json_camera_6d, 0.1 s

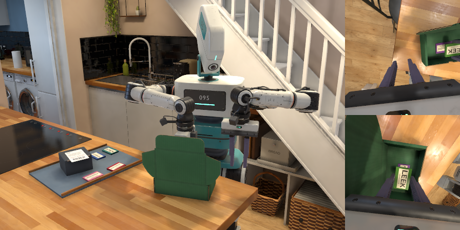R 52 213 1297, 2 95 30, 31 -29 91, 49. L 248 181 1227, 2 95 30, -95 -7 31, 36. Base. Camera 1608, -2 -95 -30
{"right": {"position": [0.052, 0.213, 1.297], "rotation": [-0.949, -0.072, 0.306, 0.313, -0.288, 0.905], "gripper": 0.049}, "left": {"position": [0.248, 0.181, 1.227], "rotation": [-0.322, 0.290, -0.901, -0.947, -0.075, 0.314], "gripper": 0.036}, "base": [0.000, 0.000, 0.000]}

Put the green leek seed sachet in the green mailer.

{"right": {"position": [0.053, 0.243, 1.306], "rotation": [-0.950, -0.072, 0.305, 0.313, -0.289, 0.905], "gripper": 0.048}, "left": {"position": [0.248, 0.181, 1.227], "rotation": [-0.322, 0.291, -0.901, -0.946, -0.075, 0.314], "gripper": 0.036}, "base": [0.000, 0.000, 0.000]}
